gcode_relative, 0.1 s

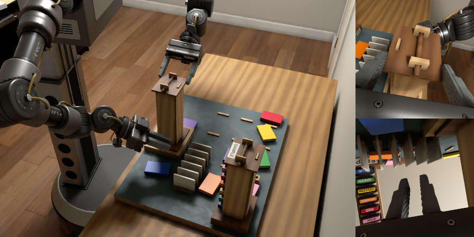R 443 -403 943, 88 16 -45, -20 98 -4, 17. L 438 -251 1090, -17 -87 -47, -98 19 0, 81. Base. Camera 653 -1228 1756, -16 75 -64, 98 21 0

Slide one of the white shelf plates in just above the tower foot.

T1 G91 G1 X5.4 Y-3.3 Z-10.2 A0.5 B0.2 C-5.1 S16.8
T2 G91 G1 X0.0 Y0.0 Z0.0 A0.0 B0.0 C0.0 S71.1
